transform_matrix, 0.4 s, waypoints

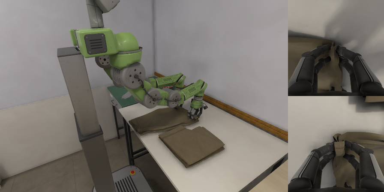R 616 -96 17, -7 0 -100, -100 0 7, 13, tips 18 -2 148, 18 27 147, -18 24 147, -18 -10 148. L 602 95 18, -7 0 -100, 100 -1 -7, 7, tips 18 3 147, 18 -20 147, -18 -21 147, -18 9 148. Base. Camera -130 -769 684, 40 80 -44, 88 -47 -6
right matrix: -0.002 -0.998 -0.066 0.616 -1.000 0.002 0.004 -0.096 -0.004 0.066 -0.998 0.017; gripper: 0.013; thumb: 0.018 -0.002 0.148; index: 0.018 0.027 0.147; middle: -0.018 0.024 0.147; ring: -0.018 -0.010 0.148
left matrix: 0.006 0.998 -0.068 0.602 1.000 -0.006 0.000 0.095 -0.001 -0.068 -0.998 0.018; gripper: 0.007; thumb: 0.018 0.003 0.147; index: 0.018 -0.020 0.147; middle: -0.018 -0.021 0.147; ring: -0.018 0.009 0.148
base: 0.000 0.000 0.000

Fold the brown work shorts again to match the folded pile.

right matrix: -0.002 -0.998 -0.067 0.613 -1.000 0.002 0.003 -0.097 -0.002 0.067 -0.998 0.011; gripper: 0.004; thumb: 0.018 0.004 0.144; index: 0.018 0.019 0.144; middle: -0.018 0.016 0.144; ring: -0.018 0.005 0.143
left matrix: 0.007 0.997 -0.083 0.601 1.000 -0.007 -0.002 0.095 -0.003 -0.083 -0.997 0.014; gripper: 0.000; thumb: 0.019 -0.004 0.144; index: 0.018 -0.011 0.144; middle: -0.018 -0.011 0.144; ring: -0.018 -0.003 0.142
